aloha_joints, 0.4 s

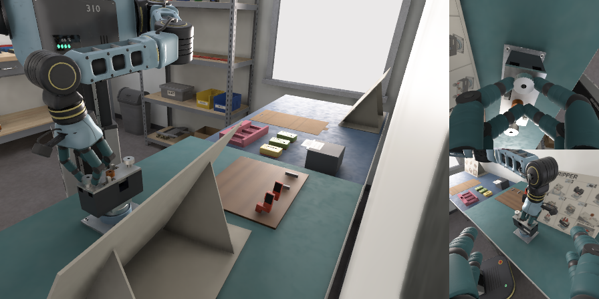R joints -32 50 60 127 -53 90 -137, 325 -302 352, 30 83 -48, 93 -37 -6, 112, tips 19 -66 131, 19 66 131, -19 66 131, -19 -66 131. L joints 80 -8 -92 63 -96 96 -72, 430 -75 140, -10 18 -98, -81 -58 -2, 18, tips 19 17 131, 19 -18 131, -19 -6 126, -19 5 126. Torso joints 797. Base. Camera 1032 -160 460, -74 52 -42, 56 83 4
[1.399, -0.148, -1.614, 1.107, -1.671, 1.681, -1.253, 0.16, 0.019, 0.017, 0.131, 0.019, -0.018, 0.131, -0.019, -0.006, 0.126, -0.019, 0.005, 0.126, -0.559, 0.878, 1.039, 2.218, -0.929, 1.570, -2.384, 1.00, 0.019, -0.066, 0.131, 0.019, 0.066, 0.131, -0.019, 0.066, 0.131, -0.019, -0.066, 0.131, 0.797, 0.000, 0.000, 0.000]

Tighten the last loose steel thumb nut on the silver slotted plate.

[1.428, -0.143, -1.656, 1.157, -1.705, 1.659, -1.622, 0.02, 0.018, -0.010, 0.117, 0.020, 0.023, 0.105, -0.019, 0.019, 0.109, -0.019, -0.020, 0.109, -0.559, 0.878, 1.040, 2.219, -0.928, 1.570, -2.384, 1.00, 0.019, -0.066, 0.131, 0.019, 0.066, 0.131, -0.019, 0.066, 0.131, -0.019, -0.066, 0.131, 0.797, 0.000, 0.000, 0.000]
